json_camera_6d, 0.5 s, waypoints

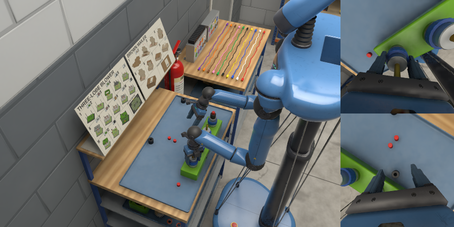R 130 49 1951, -39 73 56, -30 -68 67, 72. L 125 256 1776, 2 70 71, 92 -29 26, 58. Base. Camera 1557, -2 -70 -71
{"right": {"position": [0.130, 0.049, 1.951], "rotation": [-0.870, -0.092, -0.485, -0.301, -0.680, 0.669], "gripper": 0.072}, "left": {"position": [0.125, 0.256, 1.776], "rotation": [-0.390, -0.651, 0.651, 0.921, -0.288, 0.264], "gripper": 0.058}, "base": [0.000, 0.000, 0.000]}

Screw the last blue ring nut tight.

{"right": {"position": [0.130, 0.049, 1.950], "rotation": [-0.868, -0.098, -0.487, -0.300, -0.677, 0.672], "gripper": 0.072}, "left": {"position": [0.124, 0.255, 1.776], "rotation": [0.664, -0.540, 0.518, 0.748, 0.467, -0.472], "gripper": 0.048}, "base": [0.000, 0.000, 0.000]}
